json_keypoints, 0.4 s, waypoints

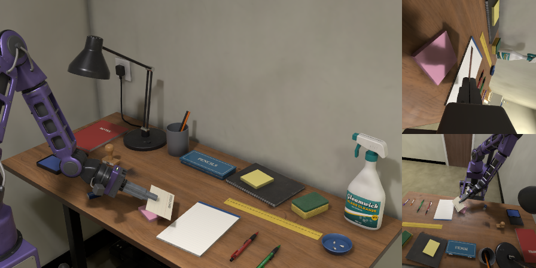R 463 -98 73, 54 -70 -47, 29 -37 88, 0. Camera -397 -1036 912, 67 59 -45, 65 -76 -2
{"arm": {"points": [398.4, -14.2, 129.2, 460.3, -94.3, 64.0, 466.2, -101.7, 81.7]}}

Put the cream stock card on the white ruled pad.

{"arm": {"points": [450.2, -94.8, 126.6, 492.2, -178.0, 50.5, 497.4, -188.1, 67.0]}}
